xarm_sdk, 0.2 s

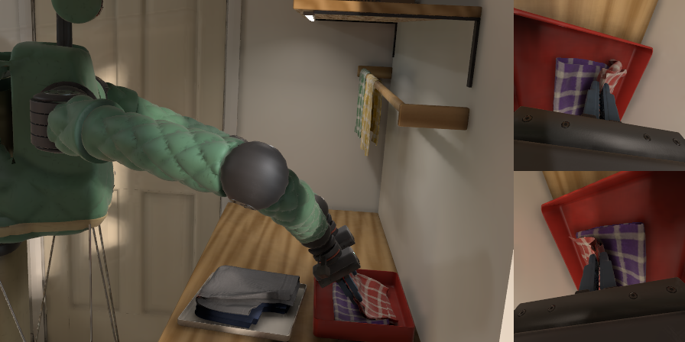R 786 -302 870, 55 -15 -82, -79 22 -57, 4. L 831 -136 869, 55 -15 -82, 79 -22 57, 3. Base. Camera 251 -1641 1529, 19 95 -23, 98 -18 5
right.set_servo_cartesian([786.2, -301.6, 870.2, -145.1, 0.1, -105.3])
right.set_gripper_position(33)
left.set_servo_cartesian([831.2, -136.2, 869.3, 145.1, -0.1, 74.3])
left.set_gripper_position(27)
base.move(0.0, 0.0, 0.0)

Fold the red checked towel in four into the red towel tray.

right.set_servo_cartesian([774.3, -299.0, 856.7, -148.2, 0.1, -105.3])
right.set_gripper_position(48)
left.set_servo_cartesian([819.6, -132.6, 855.9, 148.1, -0.1, 74.3])
left.set_gripper_position(41)
base.move(0.0, 0.1, 0.0)
